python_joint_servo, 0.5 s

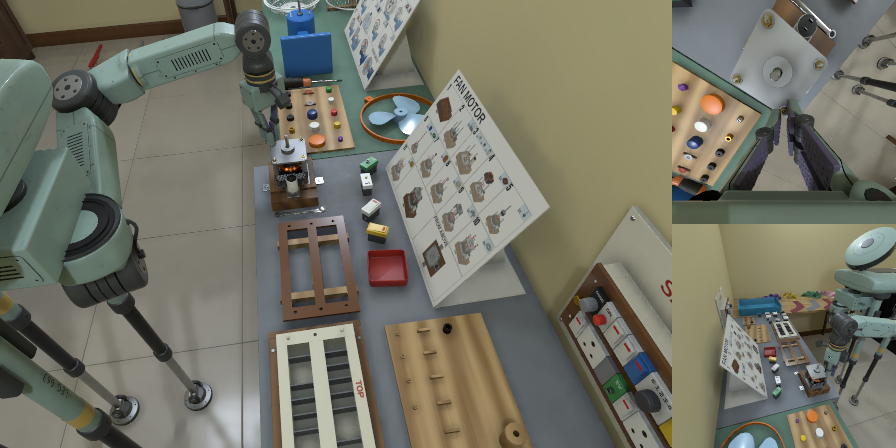R joints -107 105 75 101 72 102 57, 509 384 132, 0 0 -100, -82 -57 0, 7. Torso joints 552. Base. Camera 571 -477 770, 6 66 -75, 99 -14 -4
arm.servo_j([-1.859, 1.839, 1.302, 1.762, 1.250, 1.777, 0.991])
arm.gripper.move(0.007)
torso.move(0.552)
base.move(0.000, 0.000, 0.000)

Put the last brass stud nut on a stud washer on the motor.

arm.servo_j([-1.841, 1.837, 1.308, 1.749, 1.259, 1.775, 2.060])
arm.gripper.move(0.005)
